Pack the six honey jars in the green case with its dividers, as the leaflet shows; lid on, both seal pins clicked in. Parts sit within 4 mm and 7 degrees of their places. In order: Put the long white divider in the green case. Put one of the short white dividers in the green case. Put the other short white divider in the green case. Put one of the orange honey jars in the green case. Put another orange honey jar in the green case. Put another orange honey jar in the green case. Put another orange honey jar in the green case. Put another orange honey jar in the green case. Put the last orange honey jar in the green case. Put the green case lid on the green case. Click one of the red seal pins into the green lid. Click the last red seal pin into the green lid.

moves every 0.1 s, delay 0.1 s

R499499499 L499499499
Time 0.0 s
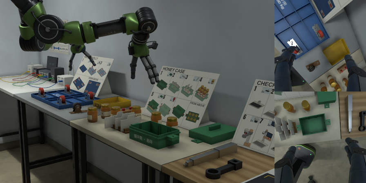C511 R508547593514599509558499418126t500425646i512574647m488574647e424499564 L417558786517597517599483500126t500575645i512426647m488426647e370516693

B501501503
B502502512
B504504525
B505507537
B507509548
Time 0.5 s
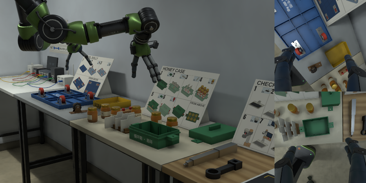C511 R510547606514599510563499422126t500425646i512574647m488574647e429499571 L406558792515597519598483507126t500575645i512426647m488426647e365516696

B508511557
B509512565
B510513571
B511514575
B511515576
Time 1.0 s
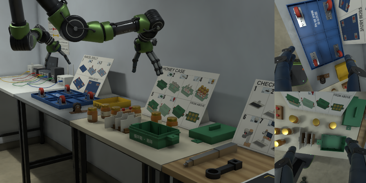C511 R512547649511599512579499438126t500425646i512574647m488574647e439499594 L369558808511597521594483528126t500575645i512426647m488426647e353516704

B511515576
B510514574
B510513569
B509511562
B508510554
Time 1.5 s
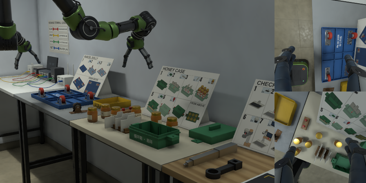C511 R498547706507599515593498464126t500425646i512574647m488574647e445499635 L315559815504597524582483555126t500575645i512426647m488426647e328516711

B506508544
B505506532
B503503520
B501501509
hold
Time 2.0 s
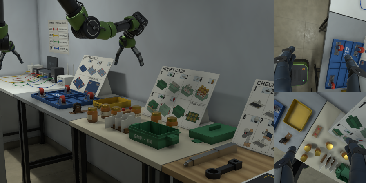C511 R490547725506599515597498475126t500425646i512574647m488574647e444499648 L296559814502597524576483563126t500575645i512426647m488426647e320516712

hold
hold
hold
hold
R498505491500501500500t500508500i500492500m500492500
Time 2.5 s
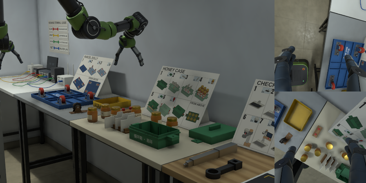C511 R490547724506599516597499474126t500425646i512574647m488574647e444499648 L296558814502597524576483563126t500575645i512426647m488426647e320516712

R495512482501502499500t500512500i500488500m500488500
R492522468503506498500t500511500i500489500m500489500
R488529458504510497500t500510499i500490499m500490499
R486535449506515495500t500511500i500489500m500489500
R484537445507519494500t500511500i500489500m500489500
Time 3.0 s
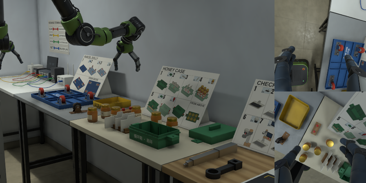C511 R487556712510598519593497465098t500442646i512557647m488557647e435509635 L296558813502597524576483563126t500575645i512426647m488426647e320516712

R483537442507522492500t500512500i500488500m500488500
R483536441507524491500t500511500i500489500m500489500
R484535440507525490500t500511500i500489500m500489500
R485535441506525490500t500511500i500488500m500488500
R486537442505525489500t500512500i500488500m500488500
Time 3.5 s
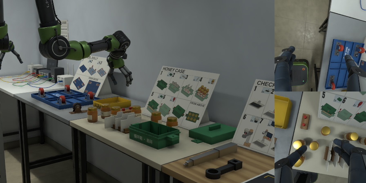C511 R481571688529593522575491435064t500459646i512540647m488540647e410519610 L296558814502597524576483563126t500575645i512426647m488426647e320516712

R487539444504523490500t500512500i500488500m500488500
R490542450503518492500t500512500i500488500m500488500
R492543458501513494500t500513500i500488500m500488500
R496539470t500513500i500487500m500487500
R497531482500504498500t500505499i500496499m500496499
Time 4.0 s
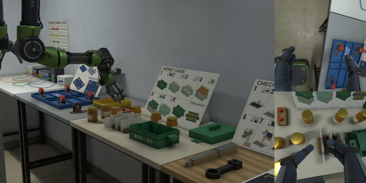C511 R477587670543589516557488419031t500476646i512524647m488524647e395519599 L296558813502597524576483563126t500575645i512426647m488426647e320516712

R499520491t500514494i500488496m500488496
Rt500503499i500498499m500498499
Rt500511497i500491498m500491498
Rt500497503i500501502m500501502
Rt500503500i500497500m500497500
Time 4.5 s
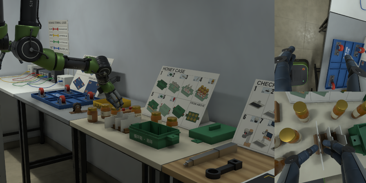C511 R477594667544588515555487417008t500488643i512513645m488513645e393519598 L296558814502597524576483563126t500575645i512426647m488426647e320516712

Rt500511495i500491497m500491497
Rt500497501i500502501m500502501
Ri500504502
Rt500490504
Rm500503501
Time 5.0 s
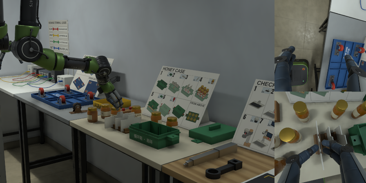C511 R477594667544588515555487417012t500485645i512514646m488515646e393519598 L296558814502597524576483563126t500575645i512426647m488426647e320516712

hold
R500499498
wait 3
R501506500
R503513500
R505518501501499499500
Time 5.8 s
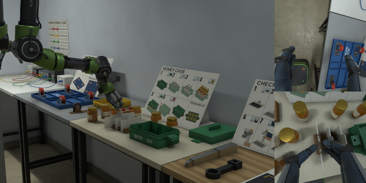C511 R477595667544588515555487418015t500483645i512515647m488515647e393519598 L296558814502597524576483563126t500575645i512426647m488426647e320516712

R506519501
R505518501
R504515500500500500500
R502509499
hold
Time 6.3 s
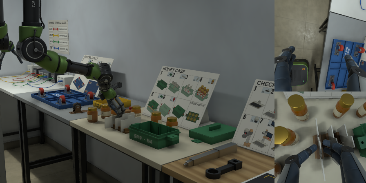C511 R479602668545588516555487418015t500483645i512515647m488515647e397519601 L296558814502597524576483563126t500575645i512426647m488426647e320516712

hold
hold
Rt500504500i500495500m500496500
R500500499t500505500m500495500
Rt500505500i500494500m500495500
Rt500505500i500494500m500495500
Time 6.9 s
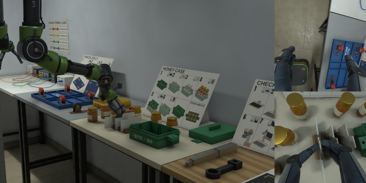C511 R479603668545588516555487418008t500487645i512511647m488512647e397519601 L296558814502597524576483563126t500575645i512426647m488426647e320516712

Rt500505500i500494500m500495500
Rt500505500i500495500m500495500
Rt500501499i500498499m500499499
Rt500512494i500490495m500491496
Rt500522487i500481490m500483491
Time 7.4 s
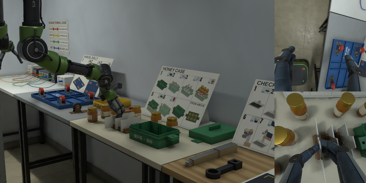C511 R479603668545588516555487418000t500491645i512507647m488508646e397519601 L296558814502597524576483563126t500575645i512426647m488426647e320516712

Rt500529481i500476486m500478487
R500498499t500527482m500478488
R500490499
R500480498500501500500
R499466494500507500500
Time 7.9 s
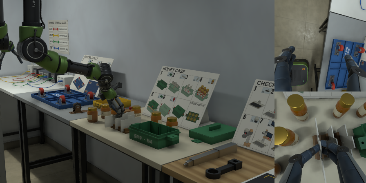C511 R479600668545588516555487418000t500493644i512506646m488507646e396519600 L296558814502597524576483563126t500575645i512426647m488426647e320516712

R498454489500514500500
R500448479500522500500
R504448469500528500500
R511457459500532500500
R518467453500535500500
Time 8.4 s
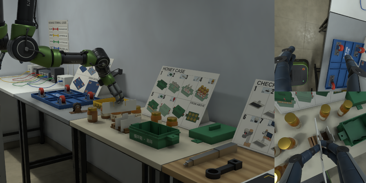C511 R481581658547588502528487405000t500493644i512506646m488507646e387517595 L296558814502597524576483563126t500575645i512426647m488426647e320516712

R523480450500536500500
R527489449500536499500
R531498450500536499500
R535503451500536499500
R538509452499537499500
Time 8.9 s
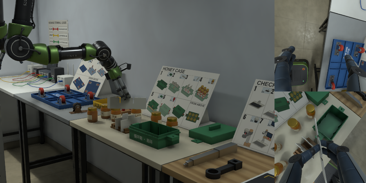C511 R490576639543588481482487402000t500493644i512506646m488507646e385517596 L296558814502597524576483563126t500575645i512426647m488426647e320516712

R541513454499537500500
R545517456499536500500t500526484i500476486
R548520459499534499500
R548521466499531499500
R544520474499526499500
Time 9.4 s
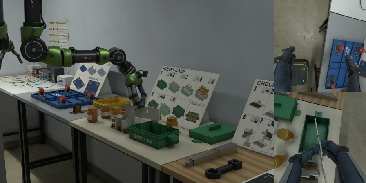C511 R510583620526588460433487427000t500493644i512506646m488507646e402519605 L296558814502597524576483563126t500575645i512426647m488426647e320516712

R534517483500519499500
R522515491500513500500
R511510496500507500500
hold
hold
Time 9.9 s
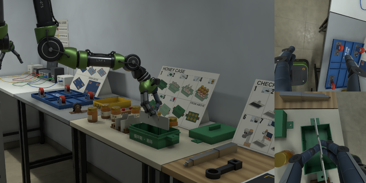C511 R519588616518588456420487441000t500493644i512506646m488507646e414519608 L296558813502597524576483563126t500575645i512426647m488426647e320516712

hold
hold
hold
R500501500499501500500
R500501500499502501500
R500502500498502501500
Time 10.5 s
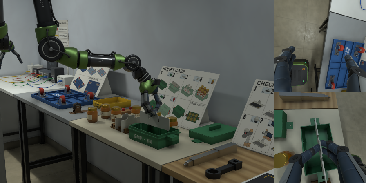C511 R519589616517588455420486442000t500493644i512506646m488507646e414519608 L296558813502597524576483563126t500575645i512426647m488426647e320516712

R500503500499502501500
R500505500
R500506499t500525485i500475486m500478488
R500507499
R500507499
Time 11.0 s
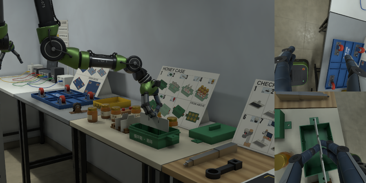C511 R519590616516587454419485444000t500493644i512506646m488507646e416519608 L296558814502597524576483563126t500575645i512426647m488426647e320516712

R499507499
R499507499
R500507499
R500507499
R500507499
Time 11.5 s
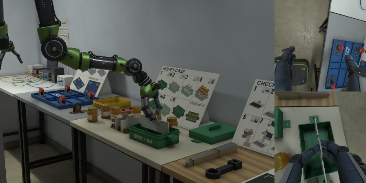C511 R519594616516587454419485444000t500493644i512506646m488507646e417519609 L296558813502597524576483563126t500575645i512426647m488426647e320516712

R500507499
R500507499
R500507499
R499507499
R500507499
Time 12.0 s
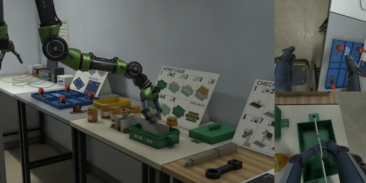C511 R519597616516587454419485444000t500493644i512506646m488507646e418518609 L296558813502597524576483563126t500575645i512426647m488426647e320516712

R499507499
R500507499
R499507499
R500507499
R500507499
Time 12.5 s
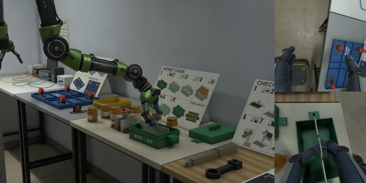C511 R519600616515587454419485444000t500493644i512506646m488507646e419518609 L296558813502597524576483563126t500575645i512426647m488426647e320516712

R500506499
R499507499
R499507499i500475485
R500507499
R500506499
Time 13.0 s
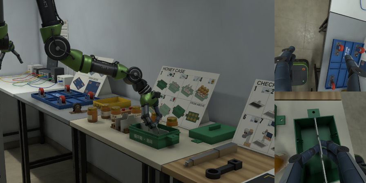C511 R519603616516587454419485444000t500493644i512506646m488507646e420518610 L296558813502597524576483563126t500575645i512426647m488426647e320516712

R500504499
hold
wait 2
R500502499t500513494i500486494m500488495
Rt500501500i500499500m500499500
Rt500499500i500501500m500501500
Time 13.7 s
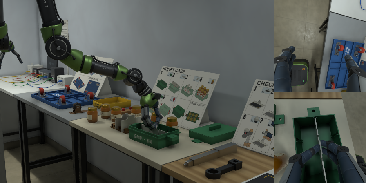C511 R520604616516587454419485444000t500493644i512506647m488507646e421518610 L296558813502597524576483563126t500575645i512426647m488426647e320516712

R499501499t500497500i500502500m500502500
Rt500497499i500503499m500503499
R500498499t500494500i500507499m500506499
R500489499500499500500t500493501i500507500m500506500
R499478500499497500500t500496501
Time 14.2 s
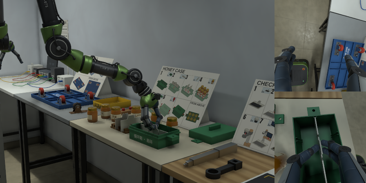C511 R519604616516587454419485444008t500487644i512512646m488512646e420518610 L296558814501597524576483563126t500575645i512426647m488426647e320516712

R494465506499488499500t500498501
R489457514499478498500i500501500
R482459523499470498500
R477465530499465497500
R473476534499463497500
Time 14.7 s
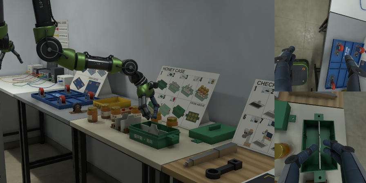C511 R516590621528586458435485425014t500484645i512516646m488515646e406519606 L296558813502597524576483563126t500575645i512426647m488426647e320516712

R471485537500462497500
R469493537500462497500
R467499536501462497500
R465504534501461496500
R463508533501461497500
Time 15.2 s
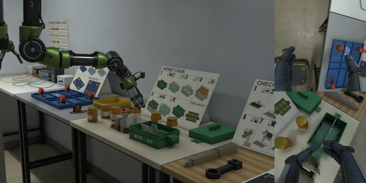C511 R505584636548584477477486404015t500484645i512516646m488515646e395519602 L296558814502597524576483563126t500575645i512426647m488426647e320516712

R461510532501461497500
R458513530502462497500
R456515526502464497500
R455516522502467498500
R463515514502474499500
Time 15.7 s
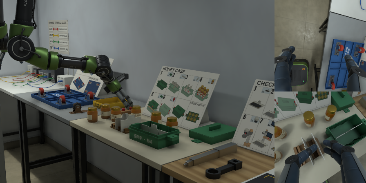C511 R487589651557582510535487407015t500484645i512516646m488515646e384517597 L296558814502597524576483563126t500575645i512426647m488426647e320516712

R474514507502482500500
R486510502501490500500
hold
hold
hold
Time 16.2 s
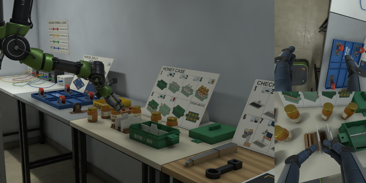C511 R478593654554581523553487416015t500484645i512516646m488515646e382517597 L296558814502597524576483563126t500575645i512426647m488426647e320516712

hold
R502508500
R505516501
R507522501501499500500
R508523502
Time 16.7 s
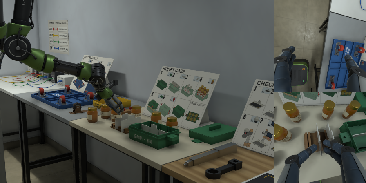C511 R479598654554581523554488417015t500484645i512516646m488515646e385517598 L296558814502597524576483563126t500575645i512426647m488426647e320516712

R508521501
R506518501
R504512500
hold
hold
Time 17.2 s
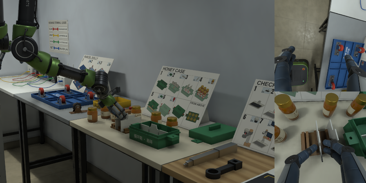C511 R482605655554581524554488417015t500484645i512516646m488515646e390518600 L296558814502597524576483563126t500575645i512426647m488426647e320516712

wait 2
Rt500505500i500495500m500496500
hold
Rt500505500
Rt500505500i500495500m500496500
Rt500505500i500495500m500496500
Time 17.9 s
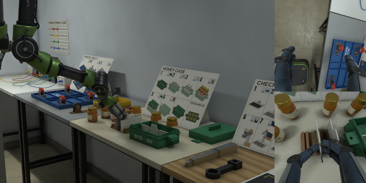C511 R482605655554581524554488417005t500489645i512511646m488512646e390518600 L296558814502597524576483563126t500575645i512426647m488426647e320516712

Rt500505500i500495500m500496500
Rt500500499i500499500m500496500
Rt500505498i500495498m500497499
Rt500517491i500486493m500489494
Rt500527484i500479489m500481490
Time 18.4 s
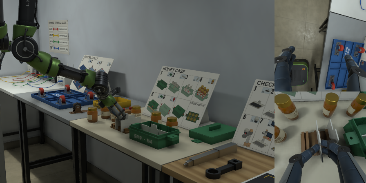C511 R482605655554581524554488417000t500491645i512508647m488508646e390518600 L296558814502597524576483563126t500575645i512426647m488426647e320516712

R500495499t500529481i500477487m500478488
R500487499
R501474498i500476487
R503461495t500526483
R507453487
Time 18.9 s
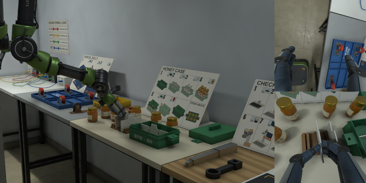C511 R482599655554581524554488417000t500494644i512507646m488508646e387518599 L296558814502597524576483563126t500575645i512426647m488426647e320516712

R513451477
R521456467
R528465459500499501500
R534478453500498500500
R538490449500498500500
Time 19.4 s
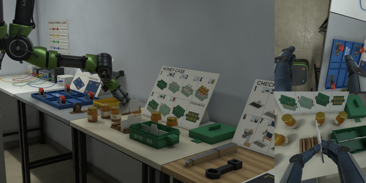C511 R489582644553581524555489417000t500494644i512507646m488508646e387518603 L296558814502597524576483563126t500575645i512426647m488426647e320516712

R539502447499498500500
R539510447499498500500
R536516451
R530519457
R522521468
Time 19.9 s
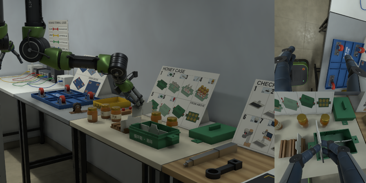C511 R504583625553581526557489419000t500494644i512507646m488508646e400519606 L296558814502597524576483563126t500575645i512426647m488426647e320516712

R513520480
R506516489
R501510495
hold
hold
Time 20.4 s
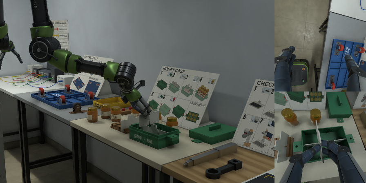C511 R510591617553581526557488419000t500494644i512507646m488508646e409519604 L296558813502597524576483563126t500575645i512426647m488426647e320516712

hold
hold
R499501500500501499500
R499502501
R498504501
R499505500
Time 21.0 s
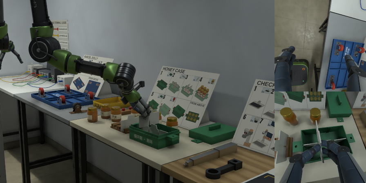C511 R510591617554581525557488418000t500494644i512507646m488508646e409519604 L296558813502597524576483563126t500575645i512426647m488426647e320516712

R499506499
R500507499500500499500
R500507499t500526484m500477487
R500507499
R499507499
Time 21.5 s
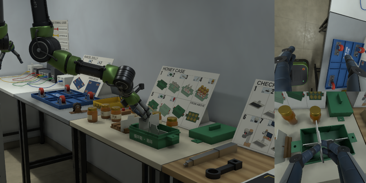C511 R510594617554580525556487418000t500494644i512507646m488508646e409519604 L296558813502597524576483563126t500575645i512426647m488426647e320516712

R499507499
R499507499
R500507499
R500507499
R500507499
